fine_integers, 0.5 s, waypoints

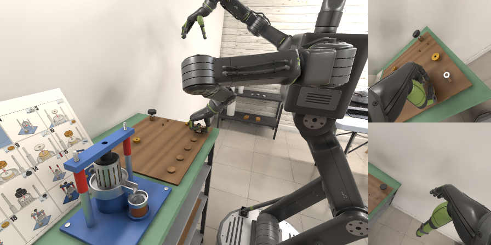R 548 -223 415, 0 0 -100, 100 0 0, 96, tips 15 -12 123, 21 106 124, 4 106 125, -13 107 122, -28 104 102. L 409 46 12, 0 1 -100, -100 0 0, 8, tips 18 -30 106, 18 -64 108, 6 -43 75, -10 -40 66, -21 -39 60. Base. Camera 193 816 416, 32 -85 -41, -93 -37 4
54767,-22269,41481,-22204,-22195,18,9600,1496,-1203,12307,2111,10564,12424,395,10633,12532,-1254,10668,12163,-2815,10436,10223,40935,4597,1169,-22218,22149,55,842,1751,-3041,10639,1759,-6426,10755,620,-4339,7454,-987,-4002,6647,-2085,-3901,5957,0,0,0

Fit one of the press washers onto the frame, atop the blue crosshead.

54755,-22248,41492,-22209,-22204,32,9600,1492,-1200,12307,2112,10562,12425,393,10631,12533,-1256,10666,12164,-2816,10434,10224,40840,4645,1055,-22224,22163,99,117,1756,-3445,10636,1847,-5618,10832,618,-4345,7470,-996,-4007,6666,-2043,-3910,5993,-1,-2,-3
